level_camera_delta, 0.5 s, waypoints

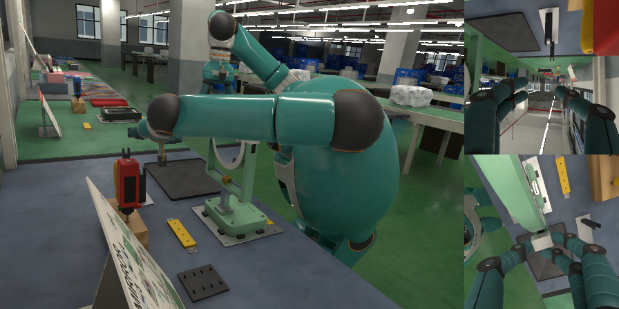R -34 179 903, -1 100 0, -97 -1 -25, 14, tips 0 -19 145, 12 20 147, -12 4 146. L -170 217 747, -29 42 86, -95 -2 -31, 40, tips 0 29 145, 12 -28 147, -12 -28 147. Base. Camera 483, 3 31 95, 100 -9 0

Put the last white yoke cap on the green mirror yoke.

R500505500500498500487t500510496i500487496m500498499 L500500500500500500499t500500500i500500500m500500500 B500500500
